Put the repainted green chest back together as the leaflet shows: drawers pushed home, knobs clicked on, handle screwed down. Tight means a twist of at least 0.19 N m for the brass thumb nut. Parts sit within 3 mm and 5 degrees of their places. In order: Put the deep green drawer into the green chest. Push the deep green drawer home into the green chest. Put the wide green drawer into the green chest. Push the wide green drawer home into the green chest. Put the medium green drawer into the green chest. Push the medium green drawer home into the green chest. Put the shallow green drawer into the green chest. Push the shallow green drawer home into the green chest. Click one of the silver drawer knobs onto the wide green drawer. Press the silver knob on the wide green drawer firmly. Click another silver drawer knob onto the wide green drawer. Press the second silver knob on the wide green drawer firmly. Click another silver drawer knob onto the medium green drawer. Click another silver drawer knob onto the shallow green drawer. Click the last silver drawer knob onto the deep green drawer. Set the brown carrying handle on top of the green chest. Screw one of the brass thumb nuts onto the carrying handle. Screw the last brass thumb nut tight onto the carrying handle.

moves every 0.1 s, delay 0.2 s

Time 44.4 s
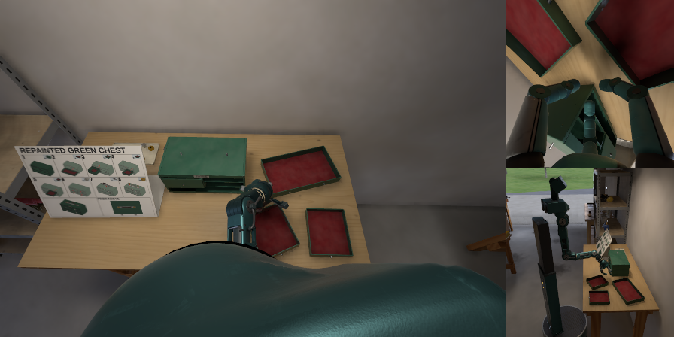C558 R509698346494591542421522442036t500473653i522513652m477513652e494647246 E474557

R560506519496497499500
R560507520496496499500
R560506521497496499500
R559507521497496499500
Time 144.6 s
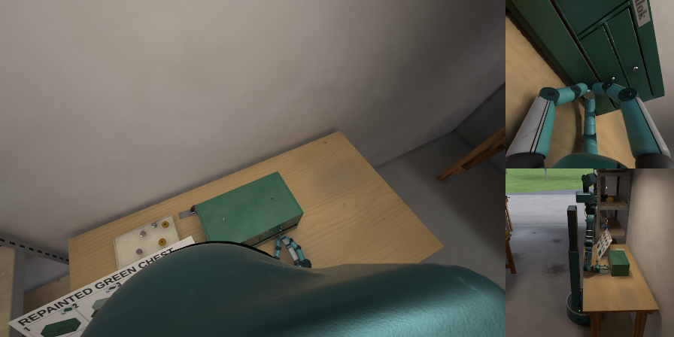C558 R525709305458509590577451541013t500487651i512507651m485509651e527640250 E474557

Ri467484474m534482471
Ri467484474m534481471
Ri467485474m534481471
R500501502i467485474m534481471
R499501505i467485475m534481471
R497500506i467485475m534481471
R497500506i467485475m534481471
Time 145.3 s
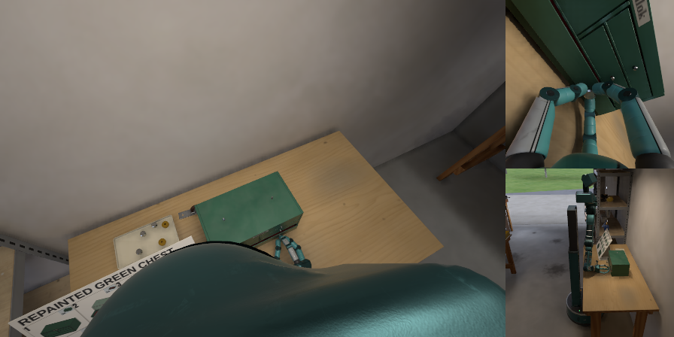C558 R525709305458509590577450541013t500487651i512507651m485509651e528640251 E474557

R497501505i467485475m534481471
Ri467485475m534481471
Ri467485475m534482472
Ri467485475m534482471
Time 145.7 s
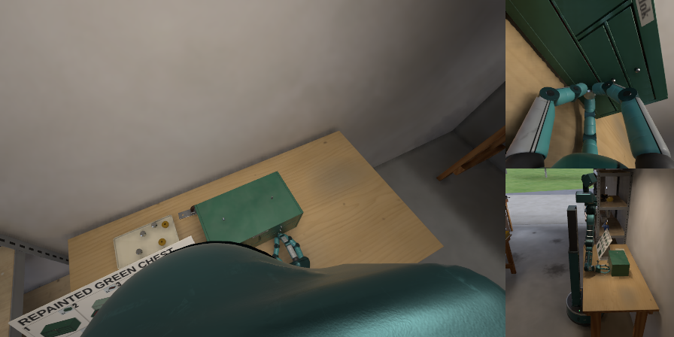C558 R524709307458509590577451541013t500487651i512507651m485508651e526641251 E474557

Rt499525484i467485475m535481471
Rt500513493i481492490m520490488
R500500502t500500501i499500500m501500500
R500501501t500499500i501500500m499500500
R500501502t500499500i501501500m499500500
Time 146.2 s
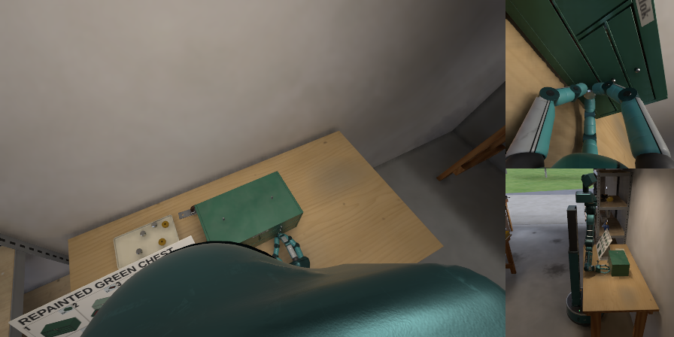C558 R524709307458509590577450541013t500486651i512507651m485509651e526641252 E474557

Rt500499499i501501500m499500500
Rt500498499i501501499m498501499
R501499495t500490500i509505500m492504500
R502497485t500486500i512507500m492505500
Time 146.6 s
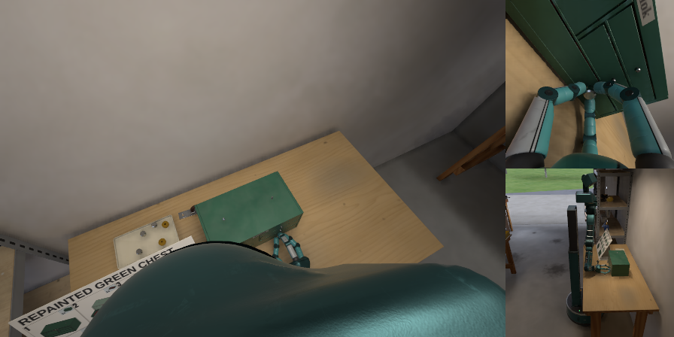C558 R524709307458509590577450541018t500484652i514508652m483510652e526641251 E474557

R498494481t500491501i509505501m494503501
R490491486
R486491495
R489495504
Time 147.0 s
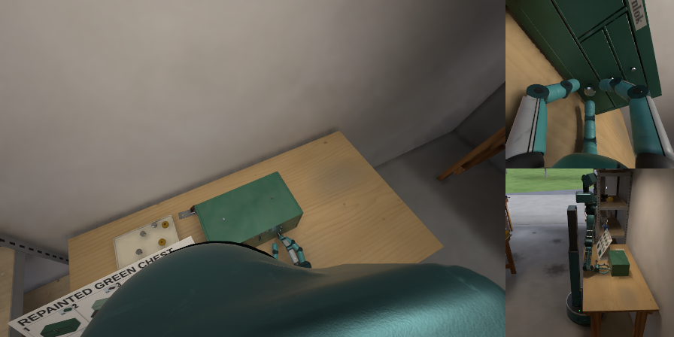C558 R524707302458510590577451541040t500471652i525514652m476514652e517644246 E474557

R494499507
hold
R500500500
R504499491
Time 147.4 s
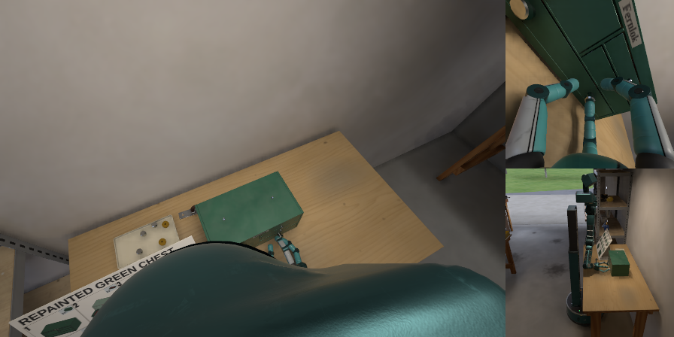C558 R521706302458510590577450541040t500472652i525514652m476514651e512645246 E474557

R505500488
R503500492
hold
hold
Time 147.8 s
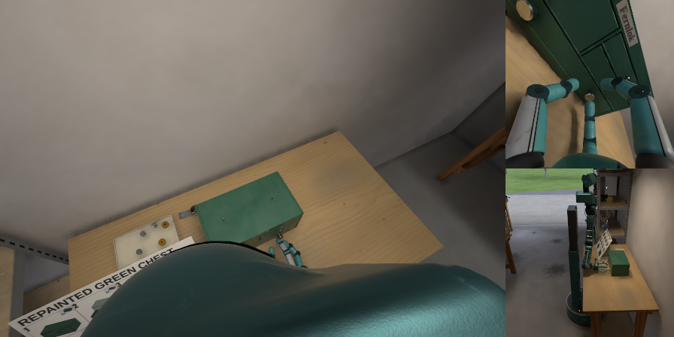C558 R522706298458510590577450541041t500472652i525514652m475514652e514645245 E474557

hold
hold
hold
R500500501
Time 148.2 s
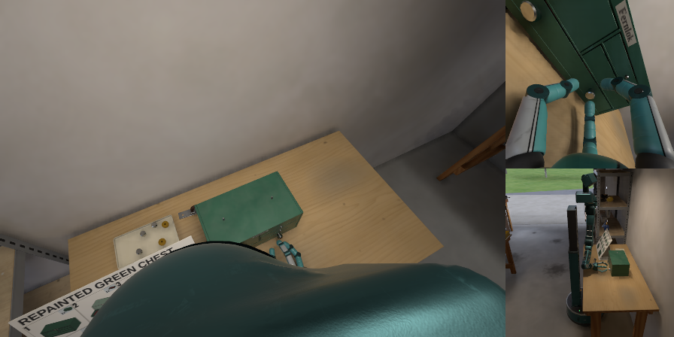C558 R522706298458509590577451541041t500472652i525514652m475514652e514645245 E474557

hold
hold
hold
R525493510496498499500i499500500
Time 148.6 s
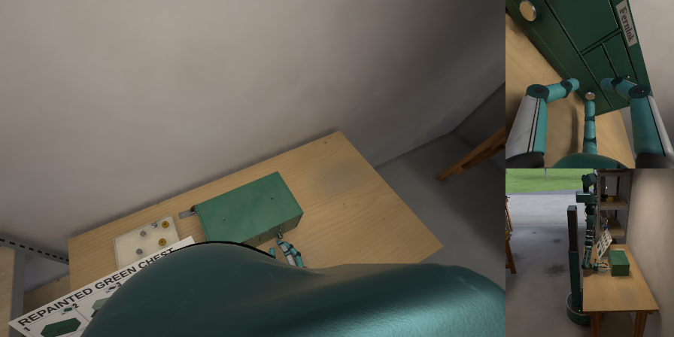C558 R522706299458509590577451541041t500472652i525514652m475514652e514645245 E474557

R549486522492497498500
R558481532489496497500
R553479538487495498500
R545476545484496499500
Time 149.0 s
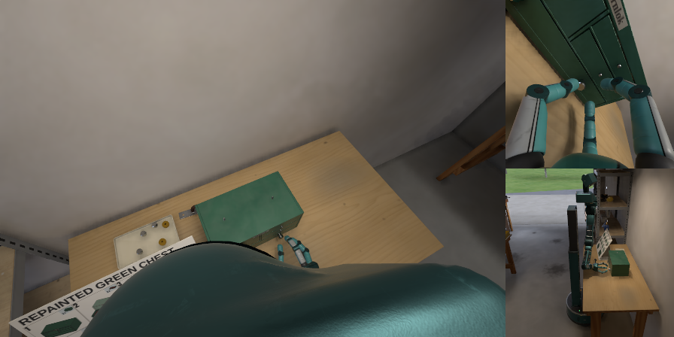C558 R535702305456517588574452547040t500472653i524514652m475514652e528640251 E474557

R535474550482497499500
R522473555481498498500
R512472559480498497500
R499473561479499497500
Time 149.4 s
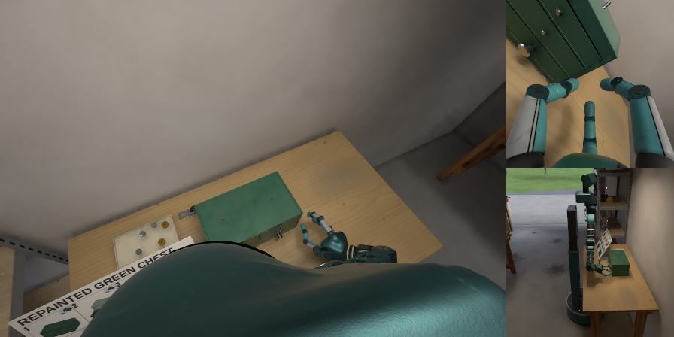C558 R551694321452535580571462559040t500472653i524514652m475514652e541630262 E474557

R489474561480500497500
R476477557480501497500
R466480553481502497500
R455484547482502497500
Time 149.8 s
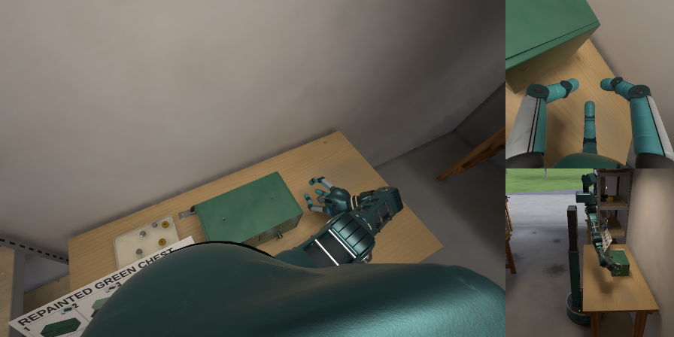C558 R552683346452559565568478570040t500472653i524514652m475514652e545616283 E474557

R448488540482502497500
R442495531483502496500
R439500522484501495500
R435506512485500495500
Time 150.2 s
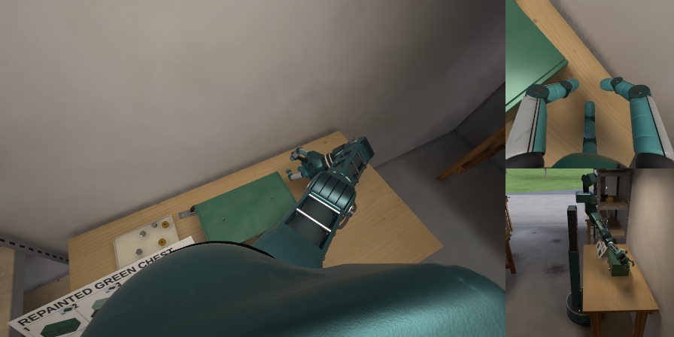C558 R534677365457577547569495572040t500472653i524514652m475514652e536607301 E474557

R435509506486500495500
R435513498487500494500
R436514492489500493500
R436516486490500494500
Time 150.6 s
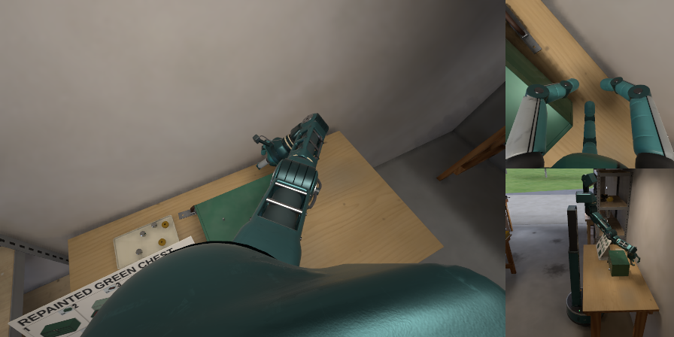C558 R508679371464589528570506571040t500472653i524514652m475514652e519609308 E474557

R437516483490500494500
R439516479491500494500
R440516476493500494500
R441515473494500494500
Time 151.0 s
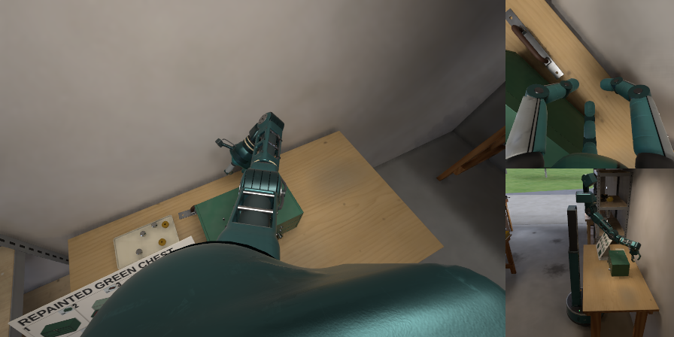C558 R478687365475596512571510570040t500472653i524514652m475514652e498618306 E474557

R442514470495500494500
R443513468495500495500
R444513466496501495500
R445513465497501495500
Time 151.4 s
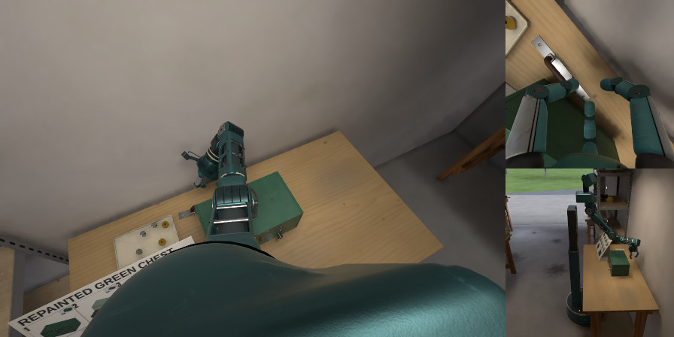C558 R456692354483598504572510569040t500472653i524514652m475514652e487624300 E474557

R446514463497501495500
R447513463498502496500
R447513462499502496500
R447512461500502497500
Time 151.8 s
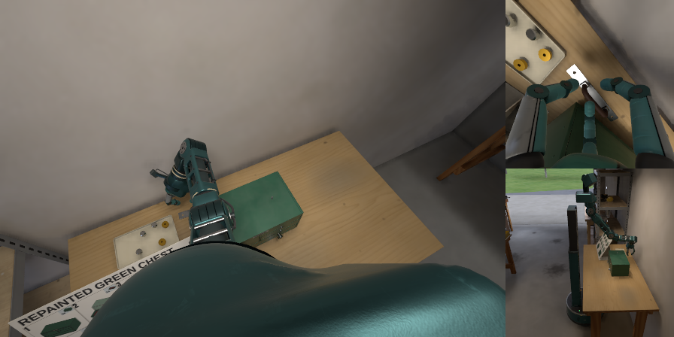C558 R433698339491600499573507567040t500472653i524514652m475514652e474628292 E474557

R448513460500503497500
R448513460501503497500
R452512463502503498500
R470507476
